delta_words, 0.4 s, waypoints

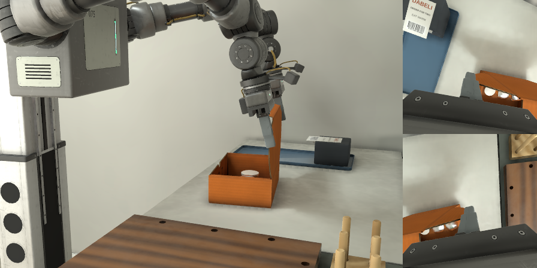R 157 225 1007, 25 97 -6, -25 0 -97, 0. L 248 227 1368, 25 97 -6, -24 0 -97, 0. Base. Camera 410, 0 20 98, 100 0 0

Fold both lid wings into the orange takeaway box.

R left 24 away 18 tipright 1 open 1 L left 30 near 5 tipaway 0 open 1 B500500500
